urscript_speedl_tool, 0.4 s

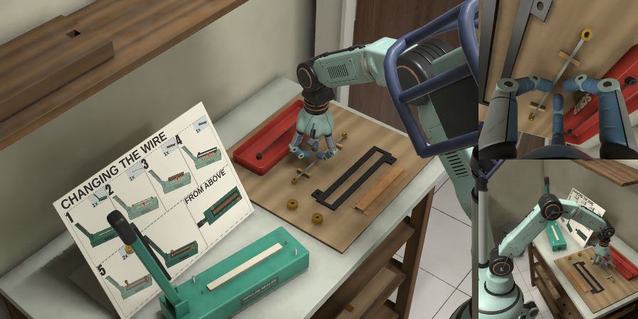R 138 1168 1307, -1 100 0, -76 0 65, 18, tips 0 -17 132, 14 8 132, -15 9 133. Base. Camera 1214, -3 67 74, 100 4 0

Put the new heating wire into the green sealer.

speedl(in_tool([0.001, -0.001, 0.004, -0.01, 0.01, 0.00]), a=5)
rq_move(221)
set_thumb([0.000, 0.000, 0.000])
set_index([0.000, 0.000, 0.000])
set_middle([0.000, 0.000, 0.000])
set_base([0.000, 0.000, 0.000])
